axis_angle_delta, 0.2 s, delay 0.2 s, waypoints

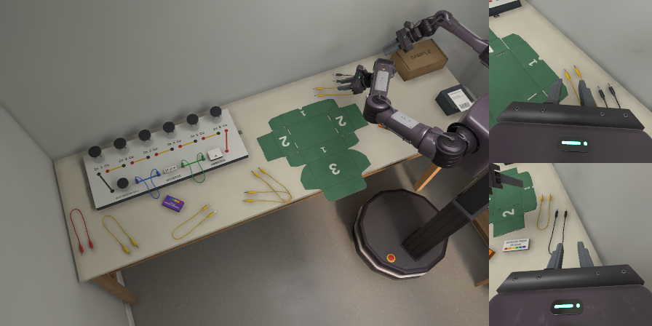R 680 -229 1002, 38 66 -64, 86 -50 -1, 27. L 659 86 990, 66 37 -65, 50 -87 2, 32. Base. Camera -68 1201 2612, 37 -27 -89, -60 -80 0

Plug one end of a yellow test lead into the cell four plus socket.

right position: 0.0 0.1 0.0
left position: 0.2 0.4 -5.6; rotation: 0.69 -0.13 0.71 0.5
base: 0.0 0.0 0.0
